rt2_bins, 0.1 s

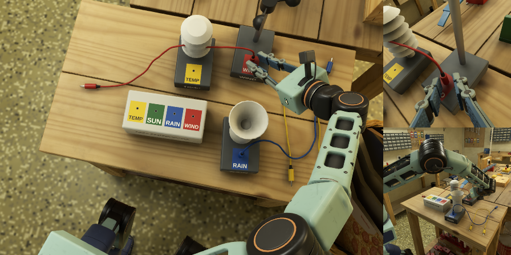R 654 -62 60, 31 72 -63, 91 -40 -1, 24. Base. Camera 255 -83 1025, 19 10 -98, 46 -89 0

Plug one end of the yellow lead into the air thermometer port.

0 124 121 135 127 130 128 211 128 128 128
